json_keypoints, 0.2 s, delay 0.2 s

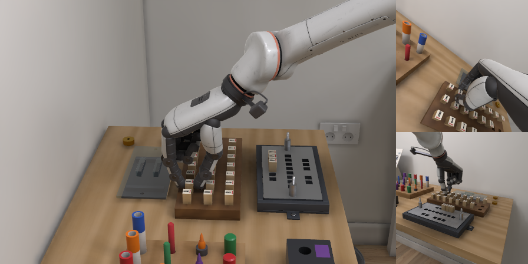R 530 -368 51, 5 -3 -100, 93 -38 6, 2, tips 21 48 176, 22 82 178, 9 62 105, -14 57 93, -30 55 84. Base. Camera 781 586 642, -25 -86 -44, -96 28 -2
{"arm": {"points": [523.8, -364.5, 171.1, 519.8, -364.3, 50.7, 540.2, -372.6, 52.0], "thumb": [21.3, 48.5, 176.4], "index": [22.5, 81.9, 178.1], "middle": [9.3, 61.6, 104.5], "ring": [-13.7, 57.1, 93.0], "little": [-30.1, 55.5, 83.9]}, "base": [0.0, 0.0, 0.000]}

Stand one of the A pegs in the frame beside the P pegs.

{"arm": {"points": [523.6, -364.1, 192.2, 520.5, -364.3, 71.9, 539.0, -371.8, 73.1], "thumb": [22.2, 60.9, 173.2], "index": [24.7, 70.4, 174.6], "middle": [9.4, 60.8, 95.9], "ring": [-13.6, 56.9, 86.0], "little": [-29.1, 56.9, 78.1]}, "base": [-0.2, 0.0, 0.000]}
